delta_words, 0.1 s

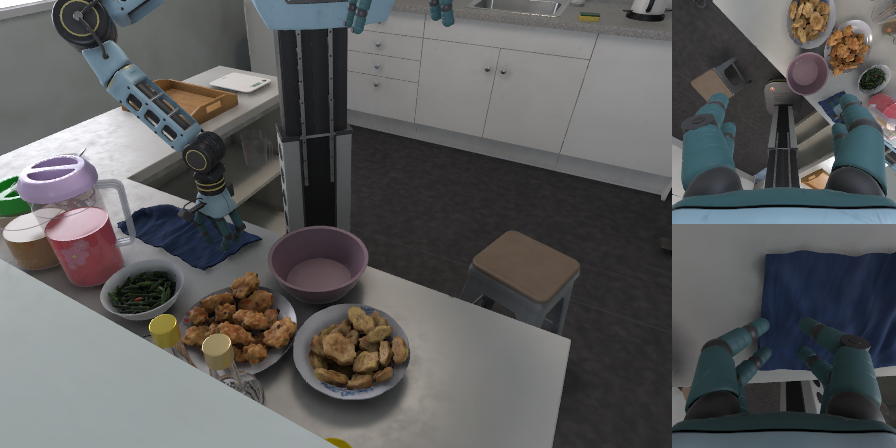R -267 642 809, 0 100 1, -84 0 55, 30, tips 18 -23 131, 19 23 131, -19 23 131, -19 -23 131. L 87 143 673, 0 100 0, -96 0 -27, 112, tips 19 66 131, 19 -66 131, -19 -66 131, -19 66 131. Camera 678, 0 60 80, 100 1 0

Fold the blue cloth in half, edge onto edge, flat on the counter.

R left 1 down 18 away 1 tipaway 0 close 1t500500501i500501500m500500500r500500500 L tipaway 0
